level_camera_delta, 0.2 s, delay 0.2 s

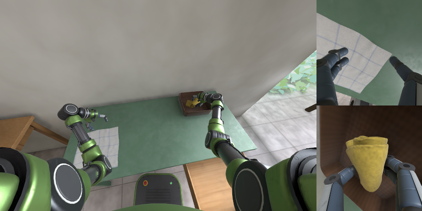R 341 765 635, -22 91 35, 62 40 -68, 27, tips 0 -22 145, 12 22 147, -12 22 147. L -436 703 374, -1 100 1, 80 0 61, 89, tips 0 54 145, 12 -53 146, -12 -53 146. Base. Head 0 52. Camera 1636, 0 79 61, 100 0 0

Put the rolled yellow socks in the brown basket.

R501502499500500500498t500501500i500499500m500499500 L504501500500501500501t500500500i500500500m500500500 B500500500
